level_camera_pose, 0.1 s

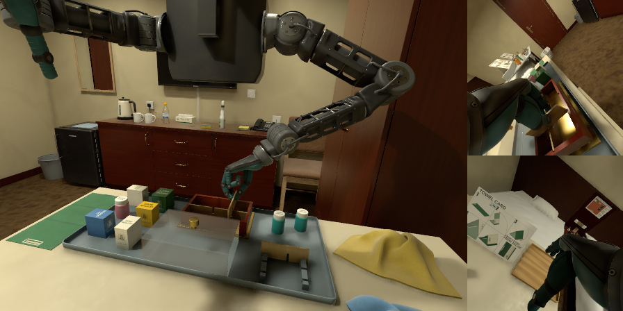R -278 -8 294, 0 100 0, -20 0 -98, 96, tips 15 -12 123, 21 106 124, 4 106 125, -13 107 122. L 16 320 624, -14 97 -20, 97 10 -20, 0, tips 15 -40 123, 24 -54 125, 6 -54 125, -11 -44 55. Camera 1204, 1 30 96, 100 -4 0
R431498324500600500480500402096t500500500i500500500m500500500r500500500 L504580406486597480597510480000t500500500i500500500m500500500r500500500

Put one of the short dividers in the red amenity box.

R431498323 L504581407485596476597510479000t500484493i498507498m499509495
